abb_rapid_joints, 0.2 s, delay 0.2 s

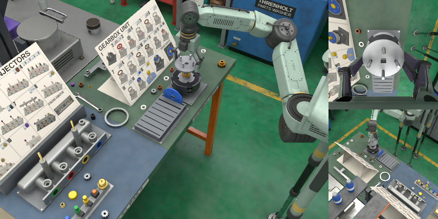R joints 59 115 -78 88 114 -101 -56, 732 -92 162, 0 0 -100, -100 1 0, 99. Torso joints 607. Base. Camera 232 869 1143, 35 -54 -77, -85 -53 -1
MoveAbsJ [59.0,114.5,-78.3,87.9,114.3,-101.5,-55.6], vmax, fine, tool0;
g_MoveTo 98.5;
Set_torso [607.3];
Set_base [0.0,0.0,0.0];

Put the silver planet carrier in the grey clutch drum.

MoveAbsJ [59.5,112.3,-79.3,90.5,112.4,-99.7,-54.5], vmax, fine, tool0;
g_MoveTo 89.1;
